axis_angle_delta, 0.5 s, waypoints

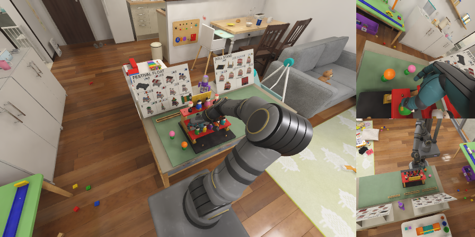R 371 -143 143, -1 0 -100, 67 74 -1, 30, tips 13 10 105, 13 69 106, 5 36 62. Base. Camera 10 125 728, 60 -28 -74, -42 -91 0

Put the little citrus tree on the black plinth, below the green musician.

position: -1.0 6.4 -4.9; rotation: 0.02 -0.05 -1.00 2.2; gripper: 3.0; thumb: 0.0 0.0 0.0; index: 0.0 0.0 0.0; middle: 0.0 0.0 0.0
base: 0.0 0.0 0.0
